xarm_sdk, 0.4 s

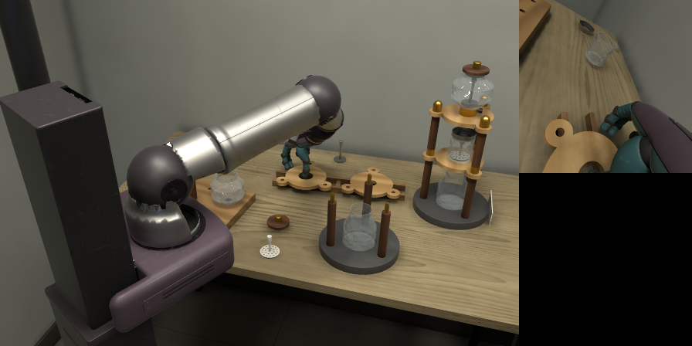R 648 235 33, 0 0 -100, 9 100 0, 55, tips 15 11 124, 23 82 125, 6 82 125, -10 40 66, -22 39 59. Base. Camera -327 -701 848, 56 64 -52, 74 -68 -3
arm.set_servo_cartesian([647.6, 234.9, 33.4, 179.9, 0.1, 175.0])
arm.set_gripper_position(490)
arm.move_thumb(15.0, 11.5, 124.1)
arm.move_index(23.3, 82.0, 124.9)
arm.move_middle(6.4, 81.7, 125.2)
arm.move_ring(-9.9, 40.0, 66.2)
arm.move_little(-21.5, 38.9, 59.2)
base.move(0.0, 0.0, 0.0)

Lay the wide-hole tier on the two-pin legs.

arm.set_servo_cartesian([647.7, 234.6, 32.9, 179.9, 0.2, 174.9])
arm.set_gripper_position(274)
arm.move_thumb(15.0, 24.7, 124.1)
arm.move_index(23.3, 69.3, 124.9)
arm.move_middle(6.3, 69.1, 125.2)
arm.move_ring(-10.0, 40.0, 65.7)
arm.move_little(-21.6, 39.7, 58.9)
